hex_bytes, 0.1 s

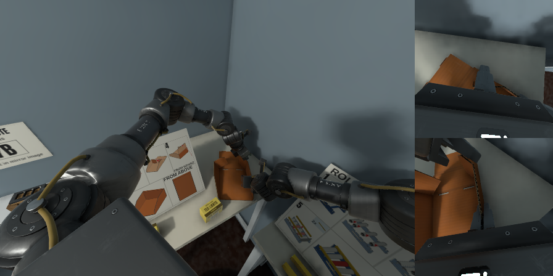R 202 582 434, 2 73 69, 100 1 -4, 2. L 208 561 557, 48 85 19, 37 0 -93, 0. Base. Head 38 38. Camera 609, 0 61 79, 100 0 0

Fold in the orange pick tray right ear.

800800800800800800FF476283E7AE7E67EE845FFF800800800800800
